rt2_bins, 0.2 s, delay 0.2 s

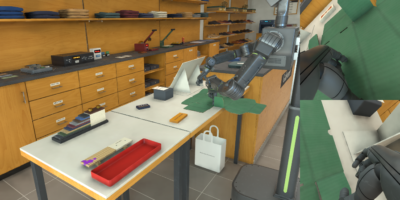R 584 -162 869, -18 -12 -98, 82 53 -21, 28, tips 13 11 91, 13 67 92, 5 36 62, -8 34 56, -18 33 50. L 418 28 810, 1 2 -100, -23 97 2, 62, tips 13 11 103, 13 -91 103, 5 -37 62, -8 -34 56, -18 -33 50. Base. Camera -145 1663 1372, 54 -78 -31, -83 -56 -3

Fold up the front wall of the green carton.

0 131 121 123 124 137 101 166 128 128 128 128 128 128 128 128 128 128 128 128 128 128 128 128 128 128 128 128 128 104 128 128 127 128 128 128 128 128 128 128 128 128 128 128 128 128 128 128
